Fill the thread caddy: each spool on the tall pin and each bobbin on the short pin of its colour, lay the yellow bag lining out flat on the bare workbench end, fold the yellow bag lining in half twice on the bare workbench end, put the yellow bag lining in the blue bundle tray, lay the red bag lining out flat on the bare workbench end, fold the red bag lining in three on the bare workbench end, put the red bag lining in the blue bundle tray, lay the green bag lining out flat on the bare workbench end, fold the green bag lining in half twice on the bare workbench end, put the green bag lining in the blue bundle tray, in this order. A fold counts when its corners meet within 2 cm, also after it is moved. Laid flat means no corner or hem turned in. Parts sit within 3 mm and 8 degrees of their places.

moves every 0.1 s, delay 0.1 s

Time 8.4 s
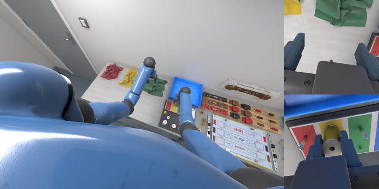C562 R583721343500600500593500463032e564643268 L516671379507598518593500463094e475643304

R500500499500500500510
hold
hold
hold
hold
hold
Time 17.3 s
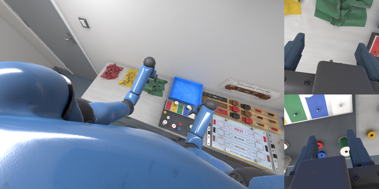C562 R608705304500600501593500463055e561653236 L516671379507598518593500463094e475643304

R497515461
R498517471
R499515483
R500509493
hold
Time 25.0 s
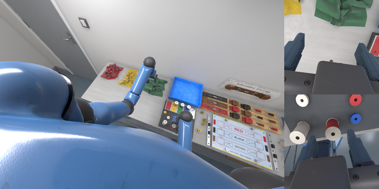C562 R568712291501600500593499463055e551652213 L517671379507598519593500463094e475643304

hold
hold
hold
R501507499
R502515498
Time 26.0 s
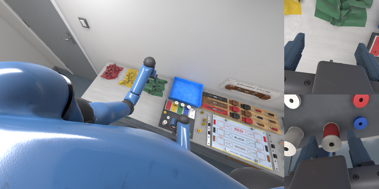C562 R569724290501600500593499463055e551652213 L516671379507598518593500463094e475643304

hold
hold
R500500500500500500463
hold
hold
hold
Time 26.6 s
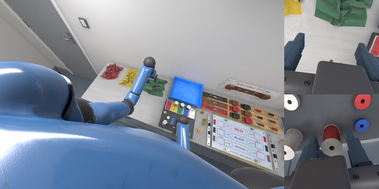C562 R569725290501600500593499463032e551652213 L516671379507598518593500463094e475643304

hold
hold
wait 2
R499488500
R499475503
R500467513
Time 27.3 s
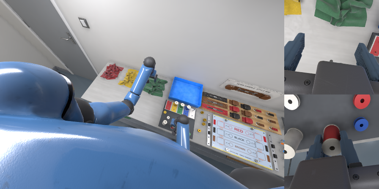C562 R569721290501600500593499463031e551652213 L516671379507598518593500463094e475643304

R500464525
R500473537
R500486548
R500495553
R500498553
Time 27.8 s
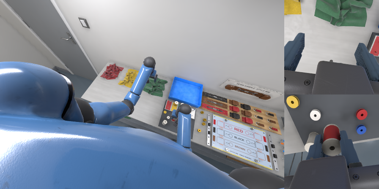C562 R569708309501600499593499463031e555653234 L516671379507598519593500463094e475643304

R499499553
R499499553
R500499552
R500499549
R499499540
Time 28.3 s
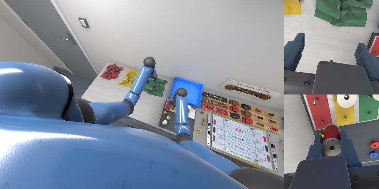C562 R569708338501600499593499463031e559646262 L516671379507598519593500463094e475643304

R499499528
R500499513
R500499503
hold
hold
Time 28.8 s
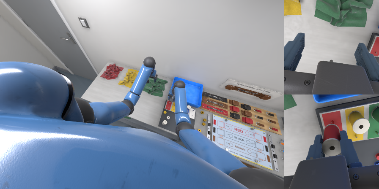C562 R569708348501600500593499463031e559643269 L516671379507598518593500463094e475643304

hold
hold
R502504500
R503507500
R502508500
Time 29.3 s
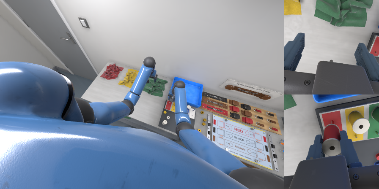C562 R569709348501600499593499463031e559643269 L516671379507598518593500463094e475643304

R500510499
R500515499
R500520500
R500521501
R500518500
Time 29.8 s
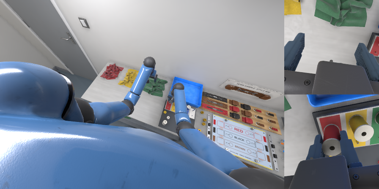C562 R570717348501600499593499463031e560642271 L516671379507598518593500463094e475643304

R500510499
hold
hold
R500500500500500500511
hold
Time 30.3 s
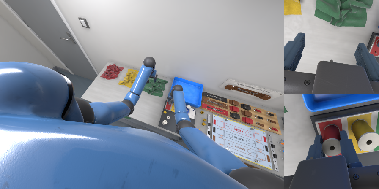C562 R570721348501600500593499463031e560641272 L516671379507598518593500463094e475643304

hold
hold
hold
hold
R500497499
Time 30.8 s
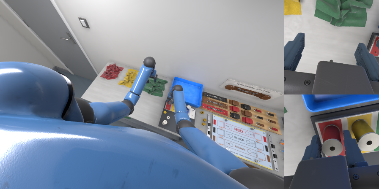C562 R570721348501600499593499463042e560641272 L516671379507598518593500463094e475643304

R500487499
R499476499
R498466496
R495463489500500500504
R489476472
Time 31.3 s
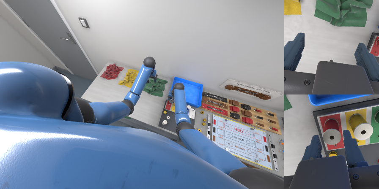C562 R568707346501600500593499463042e559644266 L516671379507598518593500463094e475643304

R484492456500500500508
R481500448
R480501447499500500504
R480501448
R481502449
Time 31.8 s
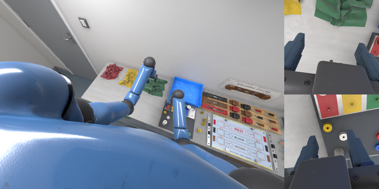C562 R560705323501600500593499463054e555652240 L516671379507598518593500463094e475643304

R482507451
R483513455500500501500
R487517467
R492517480500500500503
R497511491
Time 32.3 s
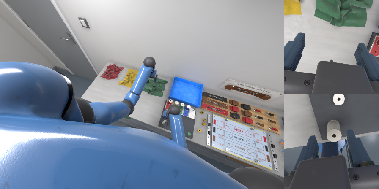C562 R551711300501600500593500463054e555653220 L516671379507598518593500463094e475643304

hold
R500500500
hold
hold
hold
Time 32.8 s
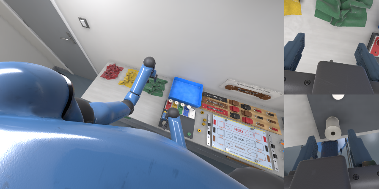C562 R550713298501600500593499463057e555653219 L516671379507598518593500463094e475643304

R501507499
R502515499
R502518499
R501519500
R500518500
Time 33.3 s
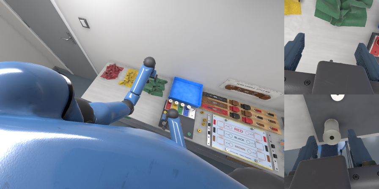C562 R551720298501600500593499463057e555653219 L516671379507598518593500463094e475643304

R500514499
R500508499
hold
hold
R500499500500500500461
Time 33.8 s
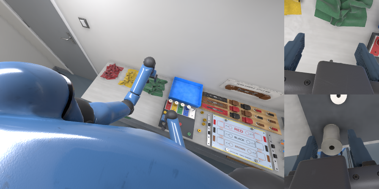C562 R551725298501600500593499463057e555653219 L516671379507598518593500463094e475643304

hold
hold
hold
hold
hold
hold
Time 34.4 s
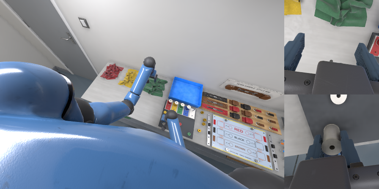C562 R551724298501600500593499463032e555653219 L516671379507598518593500463094e475643304

hold
R500489500
R503477501
R511468504
R520465508
R531473513
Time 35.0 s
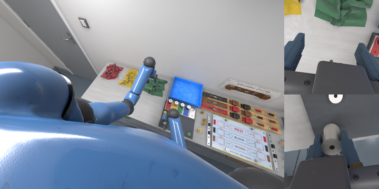C562 R554714300500600500593500463032e554653220 L516671379507598518593500463094e475643304

R540484517
R545493519
R547498520
R547500519
R547500519
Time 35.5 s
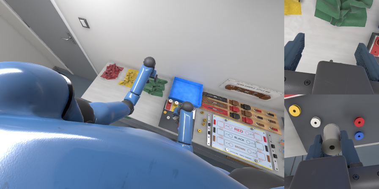C562 R580708310500600500593500463032e556653233 L516671379507598518593500463094e475643304

R548500519
R547500519
R547499520
R547499520
R546499519
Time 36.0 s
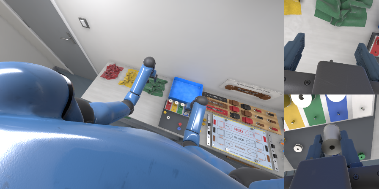C562 R604707319500600500593500463032e567649251 L516671379507598518593500463094e475643304

R544499517
R535499514
R523499509
R511499504
R503499501
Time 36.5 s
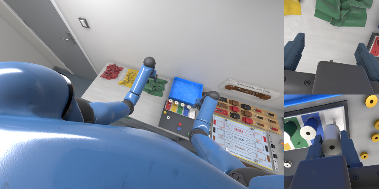C562 R623708326500600500593500463032e577644261 L516671379507598518593500463094e475643304

hold
hold
hold
hold
R500504500
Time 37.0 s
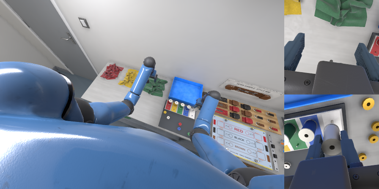C562 R623707327501600500593499463032e577644261 L516671379507598518593500463094e475643304

R501508500
R501509500
R500510500
R500515499
R500521500
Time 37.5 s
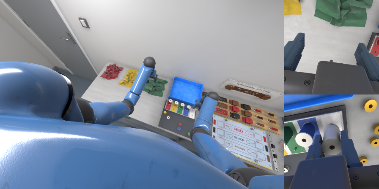C562 R623713327501600500593499463032e578643262 L516671379507598518593500463094e475643304

R500522500
R500518500
R500510500
hold
hold
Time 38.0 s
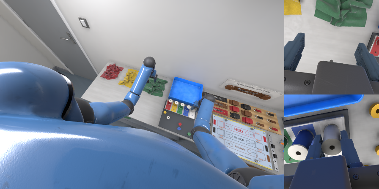C562 R623721327501600500593499463032e579642263 L516671379507598518593500463094e475643304

hold
R500501500500500500510
hold
hold
hold
R500497500
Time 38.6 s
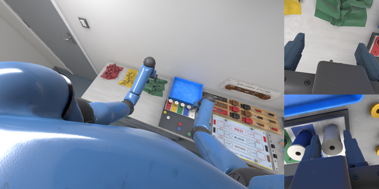C562 R623721327501600500593499463042e579642263 L516671379507598518593500463094e475643304

R499487499
R497478497
R483482486
R468490473
R460496466
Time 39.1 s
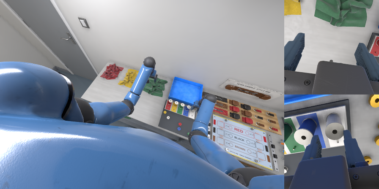C562 R616714321501600500593499463042e572647254 L516671379507598518593500463094e475643303

R459499464500500501503
R458501464
R459503465499500500500
R463512468
R468521472
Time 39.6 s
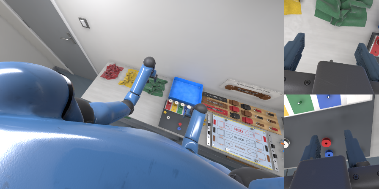C562 R594716302501600500593499463045e557653232 L516671379507598518593500463094e475643304

R477523480
R487520488
R494512495
hold
R500500500
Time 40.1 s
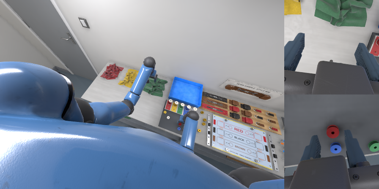C562 R587724296501600500593499463045e553653225 L516671379507598518593500463094e475643304

hold
R500501500
R501508499
R502515499
R502518499
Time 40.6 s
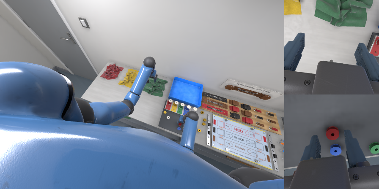C562 R587729296501600499593499463045e553653225 L516671379507598518593500463094e475643304

R501516500
R500509500
R500502500
hold
R500499500500500500464
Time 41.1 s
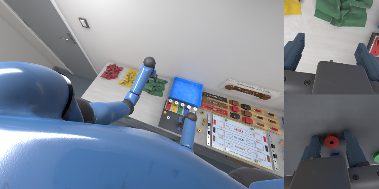C562 R588732296501600500593499463045e554653226 L516671379507598518593500463094e475643304

hold
hold
hold
hold
hold
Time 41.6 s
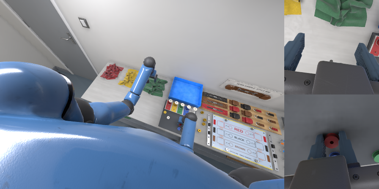C562 R588732296501600499593499463023e554653226 L516671379507598518593500463094e475643304

hold
hold
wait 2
R499490501
R497480505
R490478516
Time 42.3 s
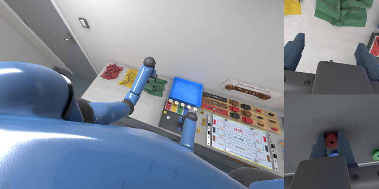C562 R587728297501600500593499463023e554653226 L516671379507598518593500463094e475643304

R482482529
R477490538
R476497541
R475499542
R475500542
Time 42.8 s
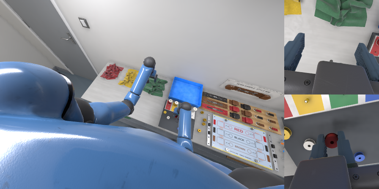C562 R575723317501600499593499463023e557652240 L516671379507598518593500463094e475643304

R475500541
R476499538
R481499530
R488499520
R494499510
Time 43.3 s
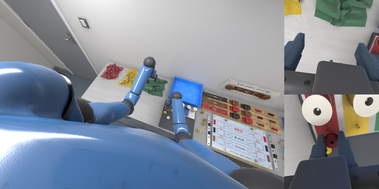C562 R565723335501600499593499463023e557648257 L517671379507598518593500463094e475643304

hold
hold
hold
hold
R501503500
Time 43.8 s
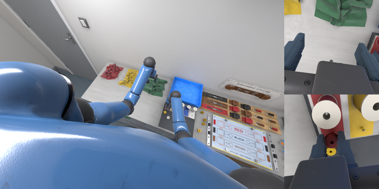C562 R564723336501600500593499463023e557648258 L516671379507598518593500463094e475643304

R502507500
R502508500
R501507499
R500508499
R500509500
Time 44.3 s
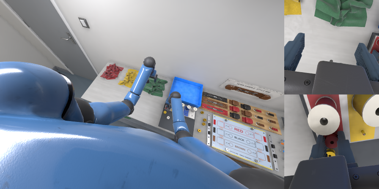C562 R565728335501600499593499463023e557647259 L516671379507598518593500463094e475643304

R500506500
hold
hold
R500500500500500500512
hold
hold
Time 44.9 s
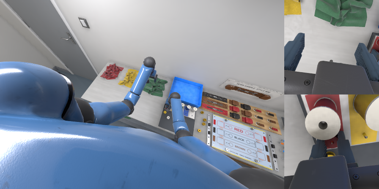C562 R565729336501600499593499463031e557647260 L516671379507598518593500463094e475643304

hold
hold
hold
R500494500
R499485499
R493483491500500500507
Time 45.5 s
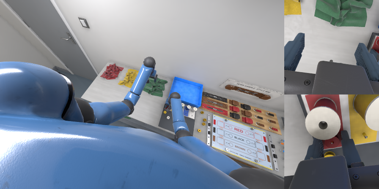C562 R565727336501600499593499463035e557648259 L516671379507598518593500463094e475643304

R483489478
R479495473500500500511
R482498477
R489500486
R495501495
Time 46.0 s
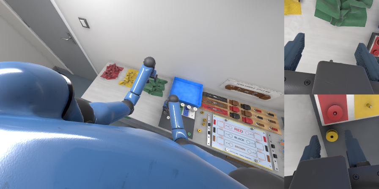C562 R556722325501600500593499463046e555651247 L517671379507598519593500463094e475643304

R499500500
hold
hold
hold
hold
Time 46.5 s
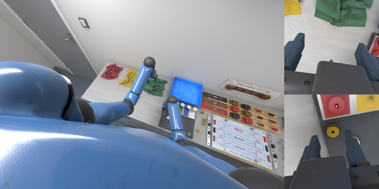C562 R556722325501600499593499463046e554651246 L516671379507598518593500463094e475643303

hold
R501510499
R502520498
R501522498
R501518499
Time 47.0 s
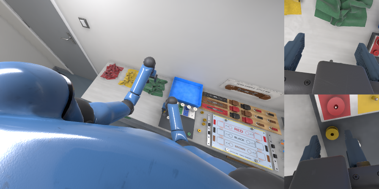C562 R556728324501600499593499463046e555651247 L516671379507598518593500463094e475643304

R500510500
R500503500
hold
R500500499500500500464
hold
hold
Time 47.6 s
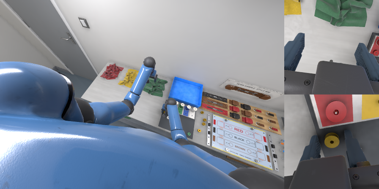C562 R556732324501600499593499463046e555651248 L516671379507598518593500463094e475643304

hold
hold
hold
hold
hold
R501491500
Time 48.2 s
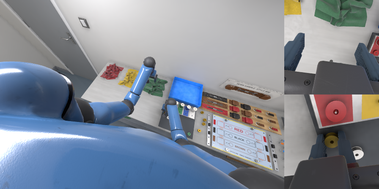C562 R556732324500600499593499463025e555651248 L516671379507598518593500463094e475643304

R505482501
R516479505
R528480509
R536488512
R539496511
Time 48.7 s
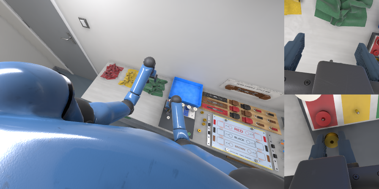C562 R567723328500600499593500463025e557650250 L517671379507598518593500463094e475643304

R532499509
R521500506
R510500503
hold
hold
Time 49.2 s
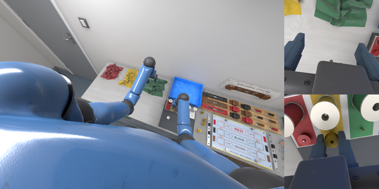C562 R578723330500600499593499463025e560649254 L516671379507598518593500463094e475643304

hold
R500503500
R501506499
R501507499
R500508500
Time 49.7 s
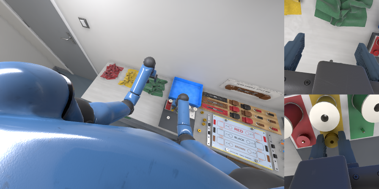C562 R578725330500600499593499463025e560649254 L516671379507598518593500463094e475643304

R500508500
R499508499
R500506500
R500502500
hold
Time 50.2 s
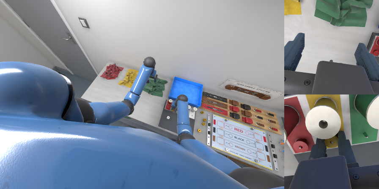C562 R578728330500600499593499463025e561649255 L516671379507598518593500463094e475643304

hold
R500500500500500500510
hold
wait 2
R500498500
R499489499
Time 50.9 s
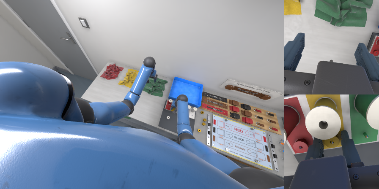C562 R578728330500600499593499463035e561649255 L516671379507598518593500463094e475643304

R497482496500500500507
R487485484
R476492472500500500504
R471499465
R472502465
